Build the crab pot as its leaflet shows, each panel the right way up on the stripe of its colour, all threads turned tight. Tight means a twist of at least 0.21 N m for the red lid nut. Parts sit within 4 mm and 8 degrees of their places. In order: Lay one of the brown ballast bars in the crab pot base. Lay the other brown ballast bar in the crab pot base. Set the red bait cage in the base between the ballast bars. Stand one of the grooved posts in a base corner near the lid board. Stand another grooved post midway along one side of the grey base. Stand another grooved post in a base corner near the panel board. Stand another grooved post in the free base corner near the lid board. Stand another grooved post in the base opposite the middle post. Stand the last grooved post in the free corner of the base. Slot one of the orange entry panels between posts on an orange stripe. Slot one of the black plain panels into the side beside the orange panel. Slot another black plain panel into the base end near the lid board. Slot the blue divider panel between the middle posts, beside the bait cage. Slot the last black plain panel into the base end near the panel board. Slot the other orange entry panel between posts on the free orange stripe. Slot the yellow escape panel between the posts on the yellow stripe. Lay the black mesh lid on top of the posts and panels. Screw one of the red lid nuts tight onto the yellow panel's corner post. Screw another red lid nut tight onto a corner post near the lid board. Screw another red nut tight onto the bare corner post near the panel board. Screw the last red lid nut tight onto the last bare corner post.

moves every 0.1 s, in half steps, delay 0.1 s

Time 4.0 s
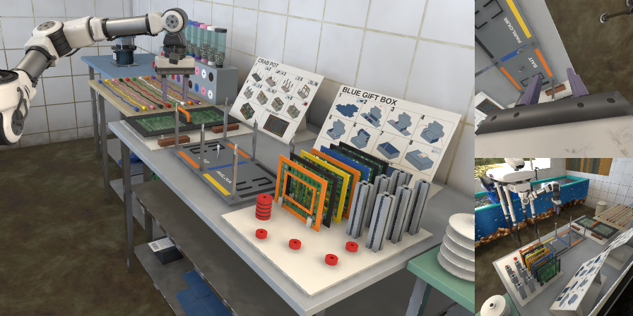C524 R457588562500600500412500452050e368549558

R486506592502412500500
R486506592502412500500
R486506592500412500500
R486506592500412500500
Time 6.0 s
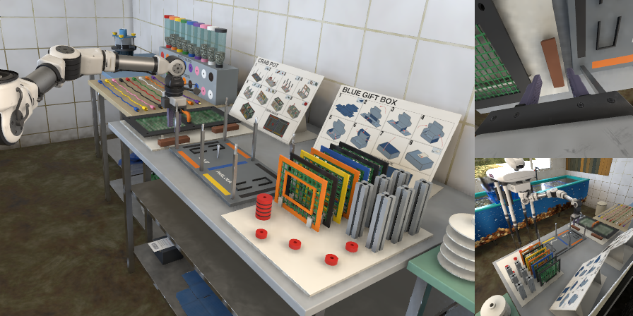C524 R450632612500600500554501416050e373566563

R502514500
R502530498
R502542498
R500544498498500498500
R500540500
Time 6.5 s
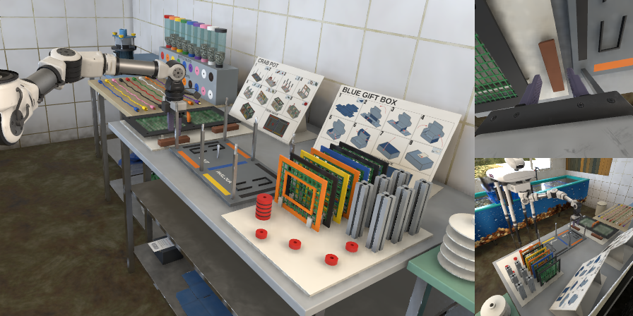C524 R450639611500600500554500416050e374570564

R500532502500500500500
R502520500
hold
hold
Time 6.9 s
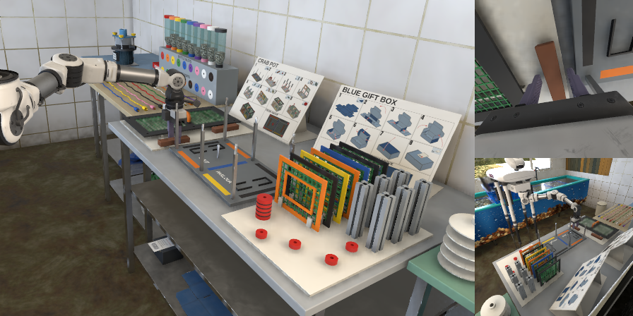C524 R450644611500600500554500416050e374573564

R498498500500500500460
R500500500500500500460
R500500500500500500460
hold
R500500500500500500464
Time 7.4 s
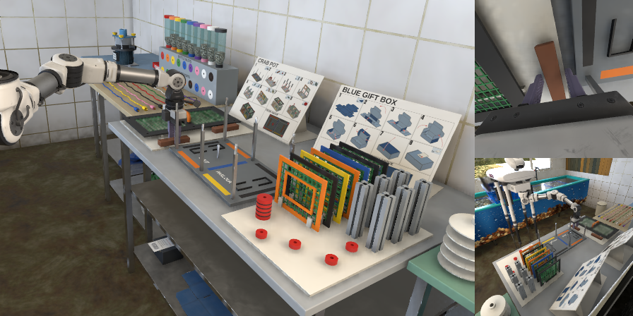C524 R450644611500600500554500416030e374572564

hold
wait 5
R500478500
R500454500
R500422500
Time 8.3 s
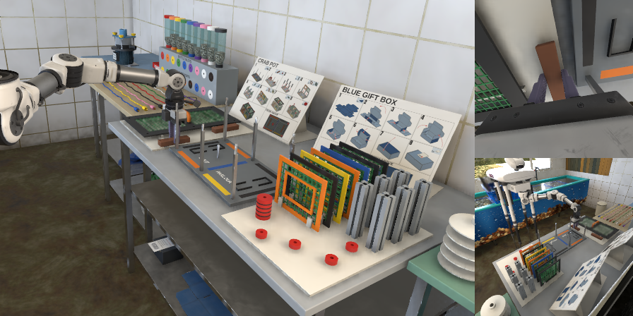C524 R450642611500600500554500416030e374570564

R500398500
R500386502
R500384500
R502386498
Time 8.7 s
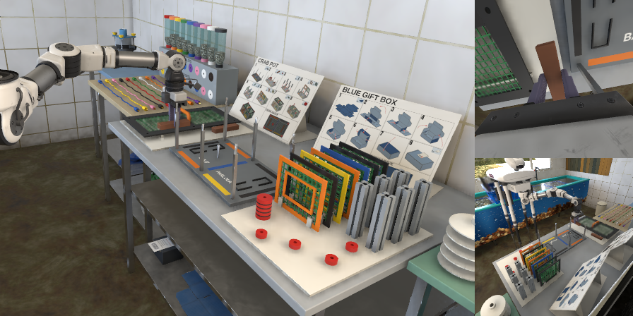C524 R450622611500600500554500416030e374560562

R510388495
R529400487
R552418478
R565446471500502500500
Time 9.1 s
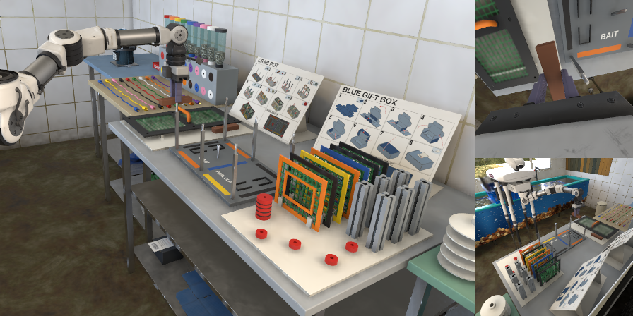C524 R454600610500600500554500416030e382552558

R569470471
R558488476
R550500479
R556514474500502500500
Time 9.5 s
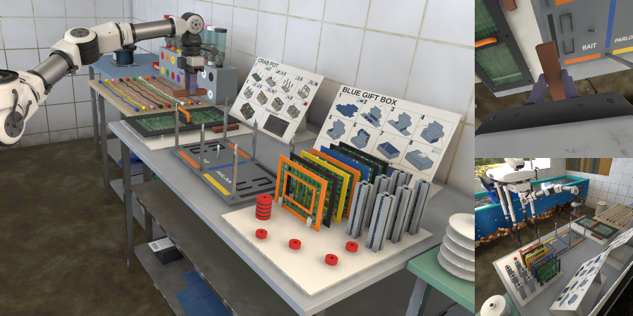C524 R467595604500600500553500415030e394552555

R567528469
R565556471502502500500
R550580479502502500500
R527596489
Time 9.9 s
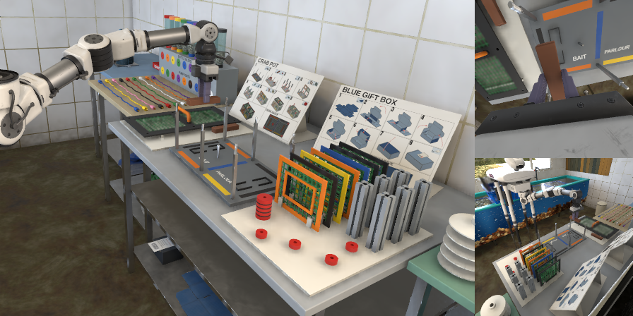C524 R480604598500600500552500414030e403558553

R512604495
R502602500
R498594498
R498572498
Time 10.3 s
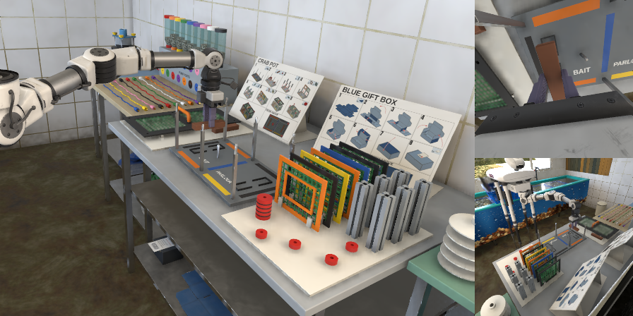C524 R483626597500600500551500414030e402568556

R500548498
R500520500
hold
hold
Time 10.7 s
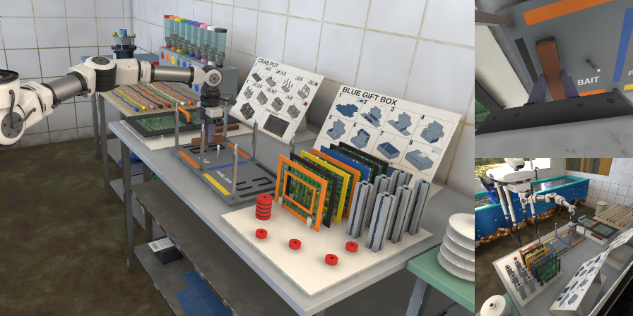C524 R483636597500600500551500414030e402572557

hold
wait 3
R498494500
hold
hold
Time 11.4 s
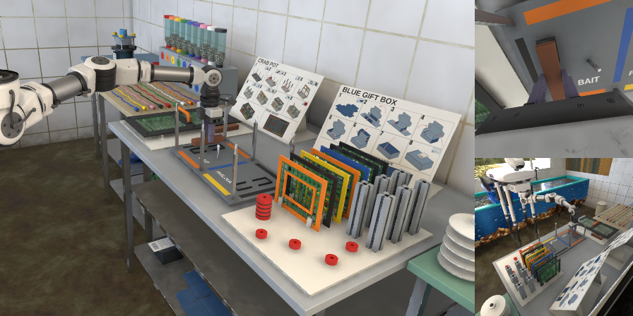C524 R482635597500600500551500414030e401571557

hold
R500510500
R500522502
R500524502
R500518502
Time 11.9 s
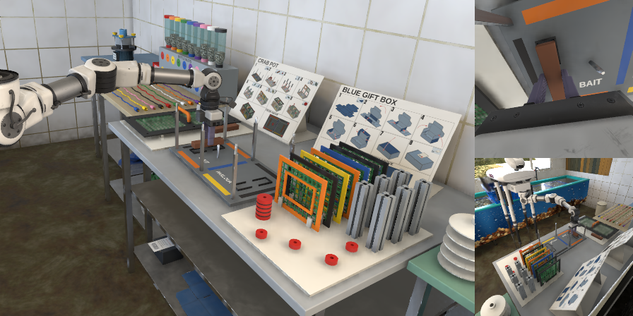C524 R483639597500600500551500414030e402573557

R500514500
R500512498
R500506498
hold
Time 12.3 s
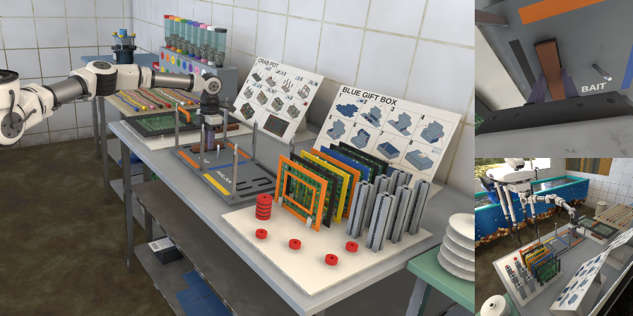C524 R483642597500600500551500414030e402575557

hold
R500500500500500500518
hold
hold
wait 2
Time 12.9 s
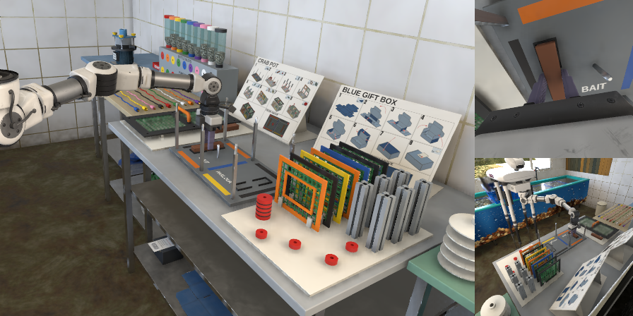C524 R482642597500600500551500414044e402575557

hold
R498490500
R496474502
R487454509
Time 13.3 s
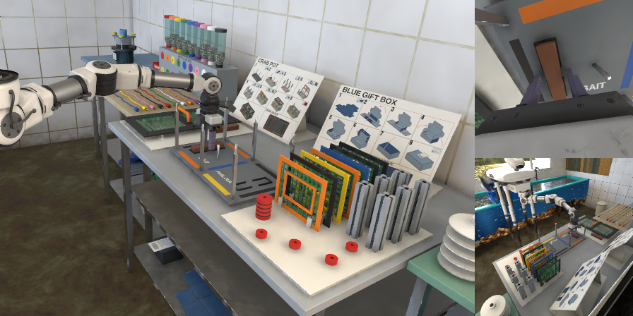C524 R482640597500600500551500414048e401574557

R470438519500496500500
R455428527500494500503
R445426532500494500500
R441426534498494500500
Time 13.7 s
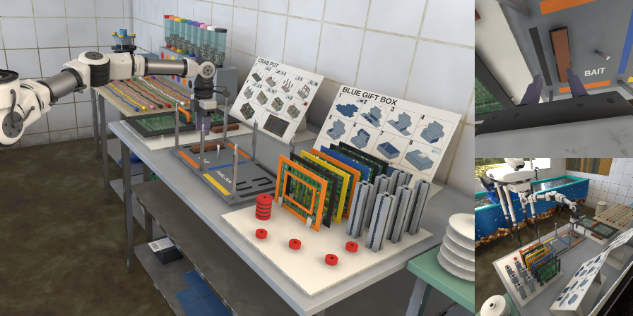C524 R474626603500600500554500416048e394566559

R440426537498492500500
R442428536500492500500
R445432534500494500500
R453444529500496500500
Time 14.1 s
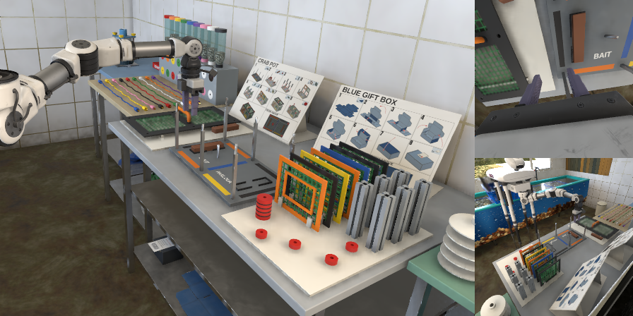C524 R462611610500600500558500419051e387559559

R466460522500496500500
R481476512
R492490505
hold
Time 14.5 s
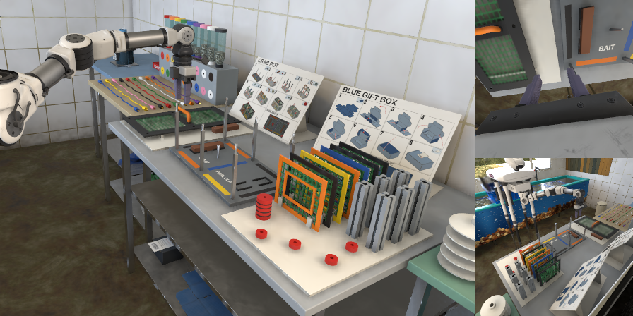C524 R457605613501600500560500420051e385557559

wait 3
R500502500
R502504500
hold
R500500500
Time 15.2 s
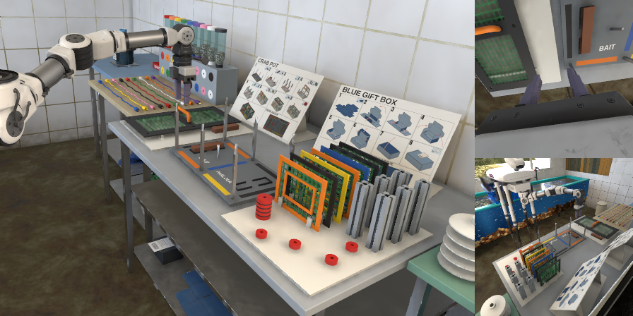C524 R457605613500600500560500420051e385557559

hold
B501500500
B507503499
B519507498
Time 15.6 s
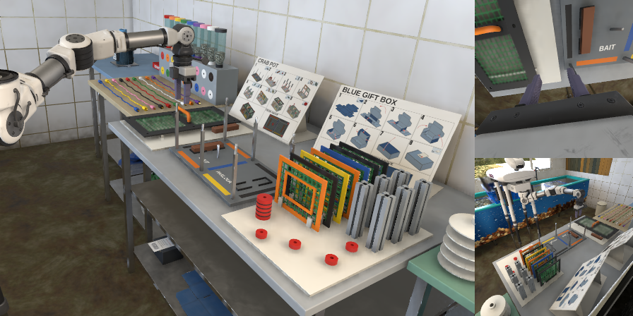C524 R457605614501600500560500420051e385557560

B533512496
B545516495
B553519494
B558520494
